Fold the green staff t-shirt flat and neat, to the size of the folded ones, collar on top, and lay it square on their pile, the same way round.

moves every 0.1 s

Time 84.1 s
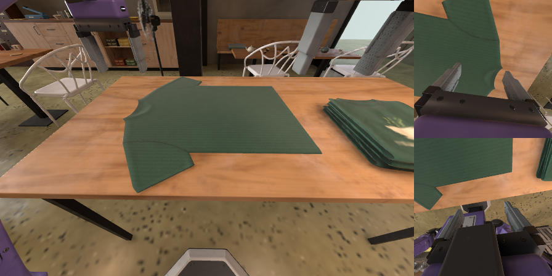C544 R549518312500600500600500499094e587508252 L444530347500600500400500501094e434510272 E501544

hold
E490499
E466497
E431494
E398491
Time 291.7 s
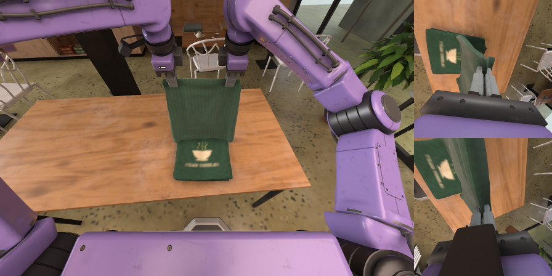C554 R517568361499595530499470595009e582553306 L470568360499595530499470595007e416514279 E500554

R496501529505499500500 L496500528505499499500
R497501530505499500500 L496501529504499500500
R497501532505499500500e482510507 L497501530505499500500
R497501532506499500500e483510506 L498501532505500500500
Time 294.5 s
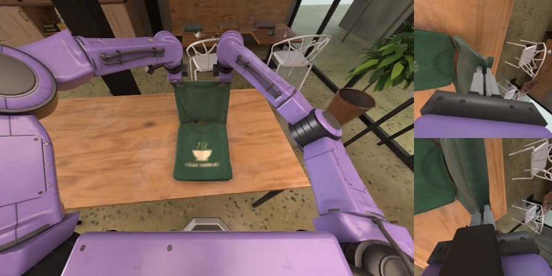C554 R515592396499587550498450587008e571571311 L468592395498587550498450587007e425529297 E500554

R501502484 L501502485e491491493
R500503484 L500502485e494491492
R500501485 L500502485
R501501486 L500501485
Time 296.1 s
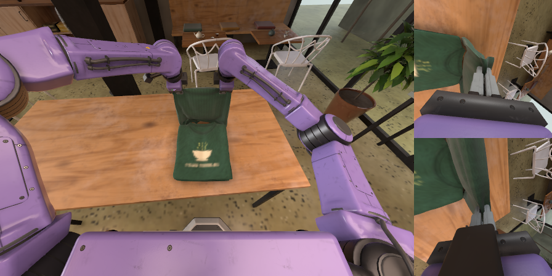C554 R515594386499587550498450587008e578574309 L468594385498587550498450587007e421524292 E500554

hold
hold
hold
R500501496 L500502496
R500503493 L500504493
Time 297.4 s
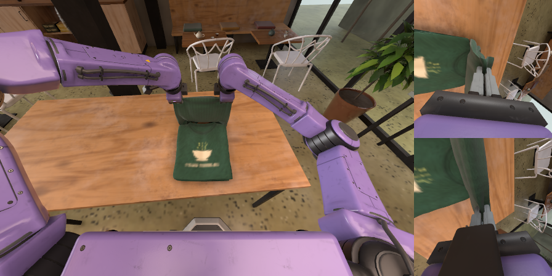C554 R516599376499586550498450586008e585577307 L468599375498587550498450587007e419519287 E500554

R500513481 L500513480
R501515480499500500500e510508495 L501514480
R501517479e509510495 L501516479499500500500
R501518478e508510495 L501518478
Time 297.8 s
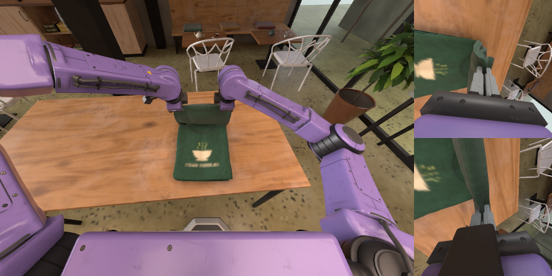C554 R516605369498587550498450587008e589580305 L468604368498587550498450587007e420517285 E500554

R500518478499500499500e509508495 L501519478e499498497
R501519478e509508494 L500520477499500500500e500498498
R501520478498500499500e509508494 L500520478e501498498
R501521478e509509494 L500521478498500500500e505496498
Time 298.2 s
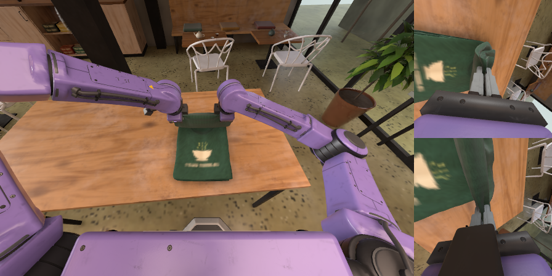C554 R516611362499587549498451587008e592583303 L468611360499587549498451587007e420516284 E500554

R501521478498500500500e508509494 L501521478
R500521477 L501521477498500500500
R501521478498499500500 L500520477498500500500
R500520478 L500520478
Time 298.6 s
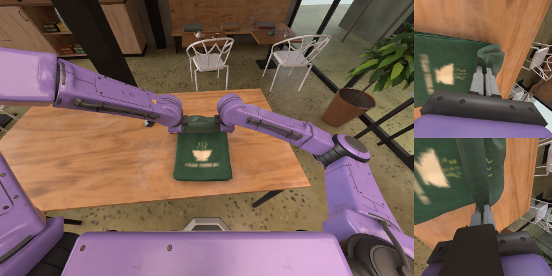C554 R516619354499588547498453588008e595586301 L469619353499588547498453588007e423515283 E500554

R500520479498500500500 L500520479498500500500
R500520479498500500500e505510494 L500520479
R501520480497500500500 L501520480498500500500
R501519480 L501519480498500500500
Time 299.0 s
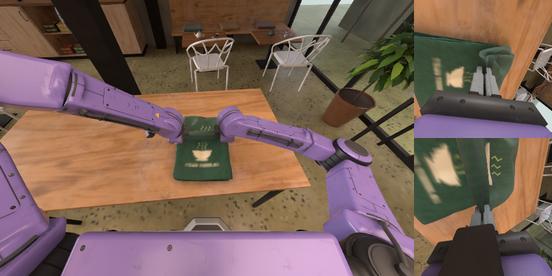C554 R516626347499589545498455589009e597589299 L469626345499589545498455589007e427514284 E500554

R501519481498500499500 L501518481497500499500
R500517481498500499500 L500517481
R500517482 L500517482498499500500e505503505
R500516483498499500500 L500516483498499500500e506504505
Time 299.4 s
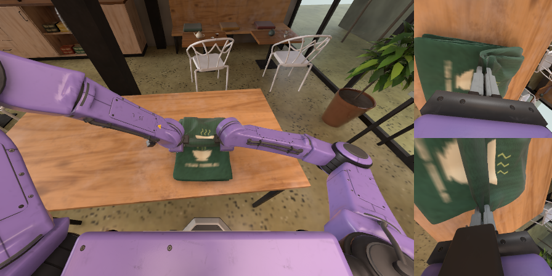C554 R516632340499590543498457590009e598591298 L469632339499590543498457590007e430515285 E500554

R501515484497499500500 L500515484498500500500
R501514485e503509495 L500514484497500500500
R500513485497500500500 L500513485
R500512486 L500512486498500500500
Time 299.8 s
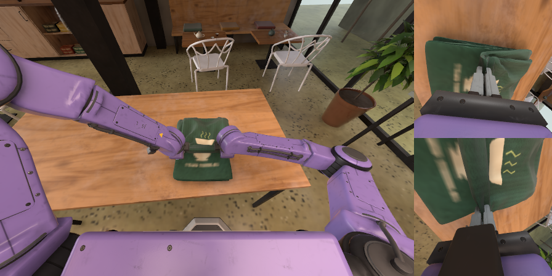C554 R517637335499592540497460592009e599593296 L469637333499592540498460592007e431516287 E500554

R500510488498500500500 L500511488498500500500
R500509489 L500510489
R500509490498500500500 L500509490498500500500
R500508491 L500507491
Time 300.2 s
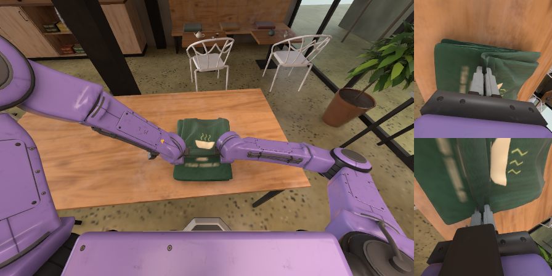C554 R517641331499592539498461592009e600595295 L469641330499592538498462592007e433517288 E500554

R500505494 L500505494
L500502497
hold
R500500499
hold
L500500499
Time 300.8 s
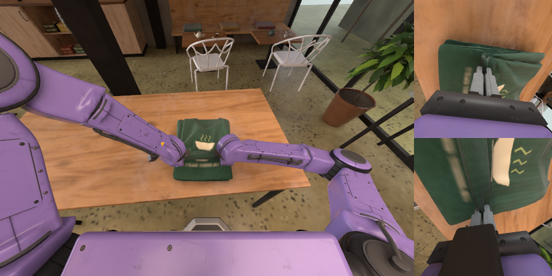C554 R517642329499593538498462593009e600595295 L469642328499593538498462593007e433518289 E500554

R500501497499500500500 L500501497499499500500
R500503495498500500500 L500503495498499500500
R501505493497499499500 L500505493497500500500
R501506492496499499500e500505498 L500506492496500499500
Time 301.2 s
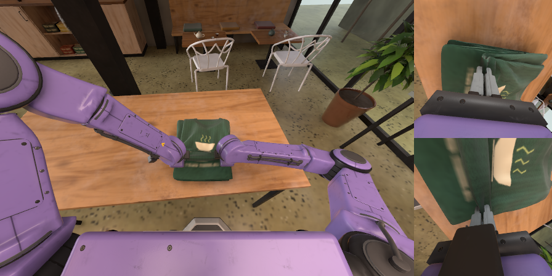C554 R517643328499593536498464593009e600595295 L469643327499593536498464593007e433518289 E500554

R500506492495499499500 L500507492496500499500
R500506492495500500500 L500506492495500499500
R500506492495500500500 L500506492495500500500
R500506492494500500500 L500505493494500500500
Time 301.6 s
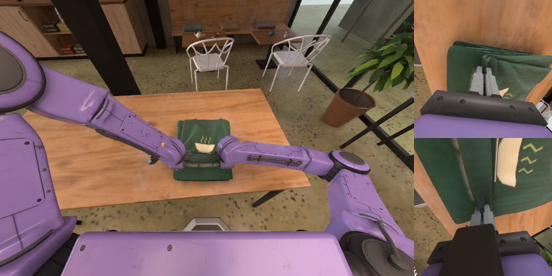C554 R517645325499595531498469595009e600596294 L469645324500595531498469595007e433519290 E500554

R500505493494500500500 L500505494494500500500
R500504496494500500510 L500503495495500500508
R500503497494500500506 L500502497495500500500
R500500501494500500510 L500500500495500500514
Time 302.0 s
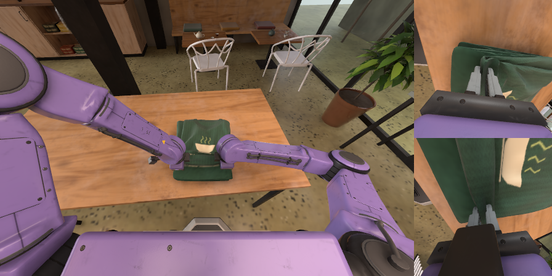C554 R517646324499597525497475597015e600596294 L469646323499597525498475597028e432520291 E500554

R500499502494500500500 L500500502494500500500
R500500503494500500522 L500500503494500500513
R500500503494500500500 L500500503494500500500
R500500504494500500512 L500500504494500500512
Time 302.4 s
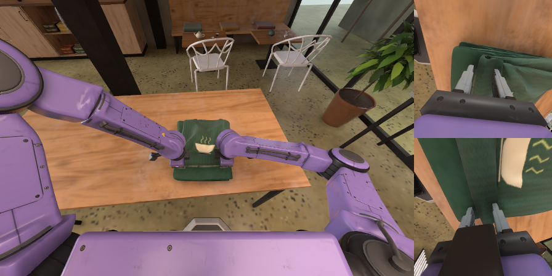C554 R517646325499598518497482598055e599595295 L469646324499598518498482598054e428522292 E500554

R500500504494500500500 L500500504494500500500
R500501505494500499513 L500500505494500500513
R500501506494500499500 L499500506494500500500
R500501506494500500512 L499501506494500500513
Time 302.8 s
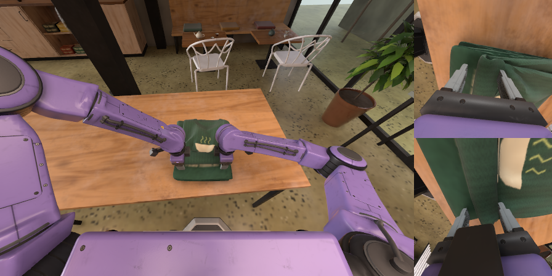C554 R517646327500599511497489599080e597594297 L469646325499599511498489599080e423526294 E500554

R500501507495500500500e495502502 L499501506494500499500
R500501507495500500500e495502502 L500502506495500499500
Re497502501 L500501505
L500501502498500500500
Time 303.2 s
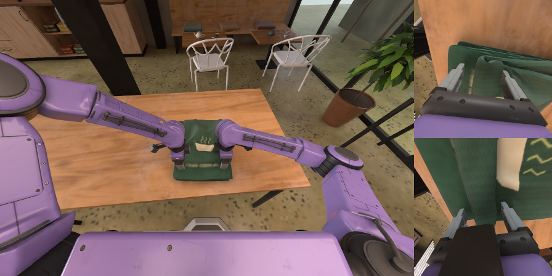C554 R517647329500600505497495600080e596595297 L469647327500600505498495600080e419530296 E500554

L500500501
hold
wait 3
L500501501
L501501501
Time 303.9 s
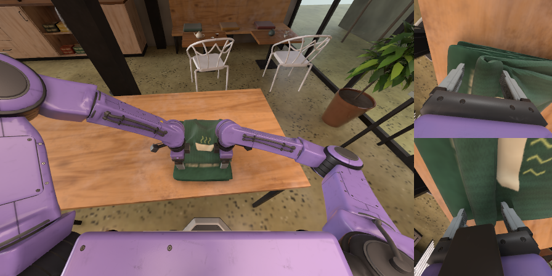C554 R517647329500600506497494600080e596595297 L469647327500600505498495600080e419530297 E500554

hold
hold
hold
R500500501498500500500 L500501500498500500500
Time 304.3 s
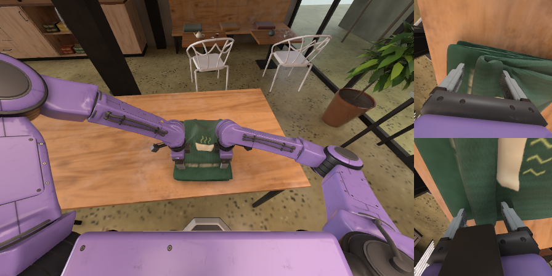C554 R517647329500600506497494600080e596595297 L469647328500600505498495600080e419530297 E500554

R500501501496500500500 L500501501496500500500
R500501501494500500500 L500501501494500500500
R500501500493500500500 L500501501493500500500
R500501499492500500500 L499501499492500500500
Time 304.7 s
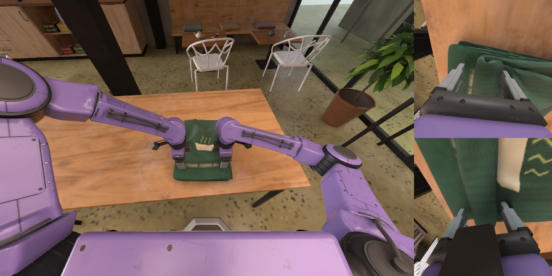C554 R517647329500600499497501600080e595594298 L469647328500600498498502600080e418533298 E500554

R500500498491500500500 L500501498492500500500
R500499497492500500500 L500499497493500500500
R500498495494500500500 L500499495494500500500
R500497492495500500500 L500497492495500500500
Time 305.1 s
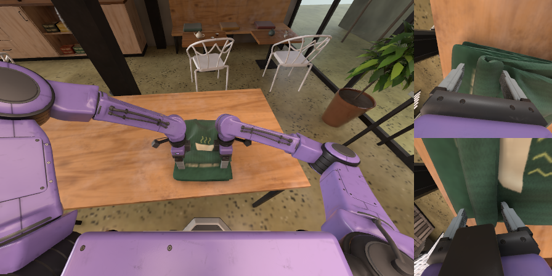C554 R517647328500599490497510599080e594593299 L469647327500599490498510599080e417535299 E500554

R500496489495500500500e500500500 L500497489495500500500
R500495487e501500499 L500496487496500500500
R500495487497500499500e502500499 L500495487497500500500
R500495487 L500495487
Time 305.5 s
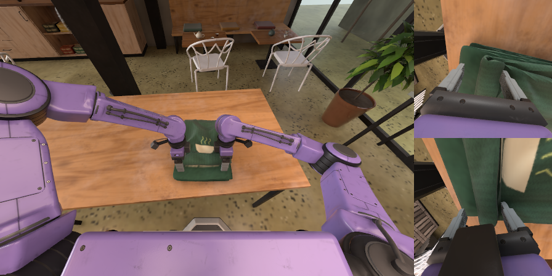C554 R517645323500599485497515599080e594593299 L469645322500599486498514599080e415535299 E500554

R501496486500500500500 L501495486
R501496485502500500500 L500496485501500500500
R501498484 L501498484502500500500
R500499483503500500500 L500500483504500500500
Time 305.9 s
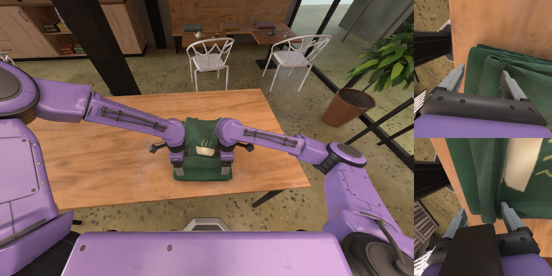C554 R517644318500599487497513599080e596592298 L469644317500599487498513599080e415532297 E500554

R500501482504500500500 L500502482505500500497
R500503482506500500500 L500502482505500500500e505489494
R501504483506500500494e507506493 L501503482505500500496e507490495
R500506483505500500500 L501505483505500500500e510490496
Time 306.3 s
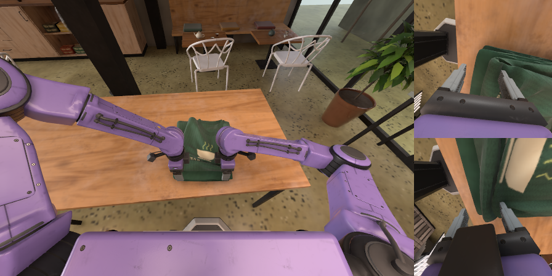C554 R517645312500600494497506600074e599593297 L470645311500600493498507600073e417528294 E500554

R500507484505500500494 L500507484506500500495e514490496
R500508485505500500500 L500508486506500500500
R501507486505500500493 L500507486505500500493
R501506486505500500500 L501506487505500500500
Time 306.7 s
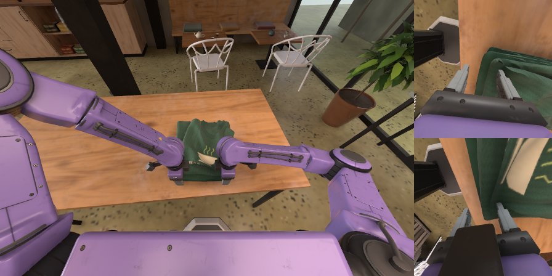C554 R517648307500600500498500600061e600595295 L470648306500600500498500600061e422524293 E500554

R500504487504500501494 L500505487504500501494
R500504487503500501500 L501504488504500500500
R500503488503500500495 L500503488503500500494
R501502488 L500501488
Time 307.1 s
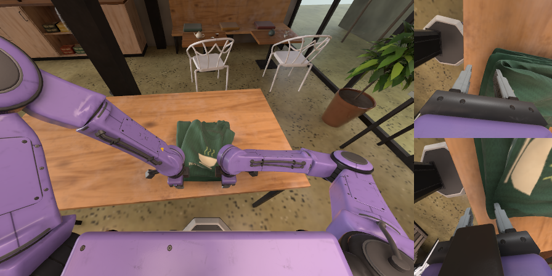C554 R517649303500600505498495600050e601596293 L470649302500600505498495600049e429521291 E500554

R500501489501500500495 L499500488501500500496
R500500490 L500499490500500500500
R500499492 L500499492
R500497494e500501500 L501497495
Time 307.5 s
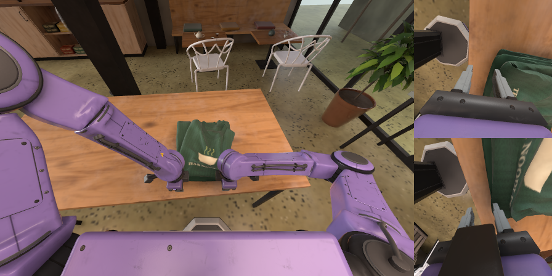C554 R517649300500600506498494600045e602595293 L470649299500600506498494600045e433519290 E500554

R500495497499500500500e499499501 L500495497499500500500
R500491498e499498501 L500492498
R500488499 L500489498499500500500
R500486499499500499500 L500486499499500500500
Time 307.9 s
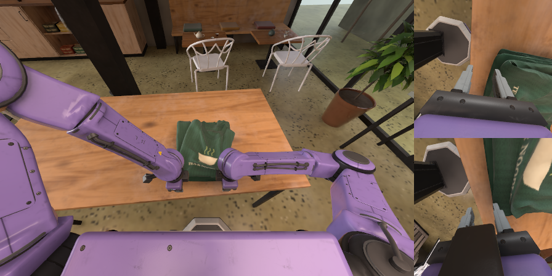C554 R518646299500600505498495600045e602595293 L470646298500600505498495600045e430518288 E500554

R500486500 L500485499
R500485500 L500485500
R500487500 L500487500
R500491499 L500491500
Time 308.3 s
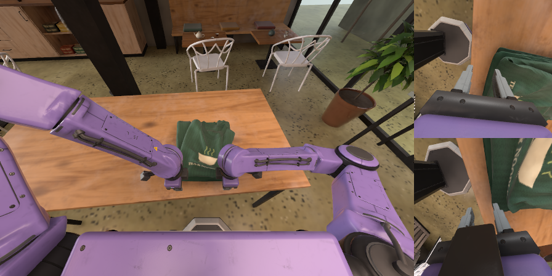C554 R518641299500600504498496600045e601591295 L470641298500600504498496600045e425516285 E500554

R500496500 L500496499
hold
hold
hold
